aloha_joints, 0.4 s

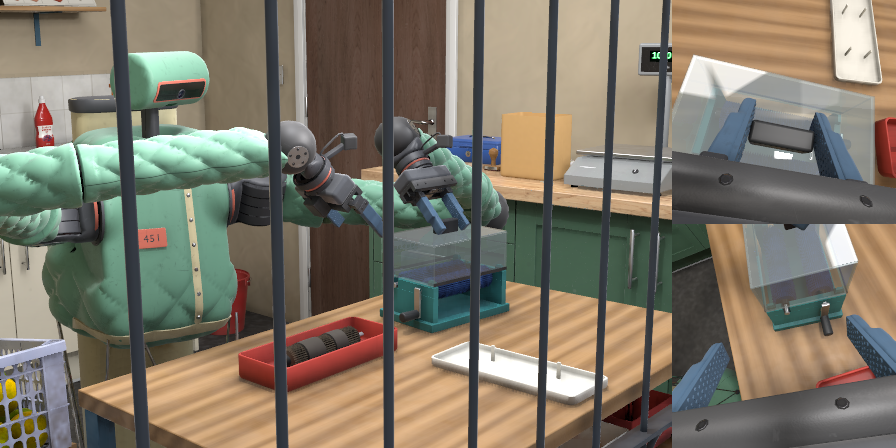R joints 105 27 -88 108 -59 51 -22, 640 176 197, -11 70 -71, 99 16 0, 110. L joints 66 68 -40 135 -120 98 62, 653 367 177, 70 11 -71, 16 -99 0, 52. Torso joints 463. Base. Camera 2033 -664 522, -85 49 -20, 50 87 -1
[1.153, 1.195, -0.704, 2.355, -2.096, 1.703, 1.084, 0.47, 1.840, 0.476, -1.542, 1.892, -1.028, 0.897, -0.387, 1.00, 0.463, 0.000, 0.000, 0.000]

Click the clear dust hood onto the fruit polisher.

[1.149, 1.197, -0.704, 2.356, -2.095, 1.701, 1.086, 0.38, 1.842, 0.475, -1.540, 1.890, -1.026, 0.899, -0.387, 1.00, 0.461, 0.000, 0.000, 0.000]
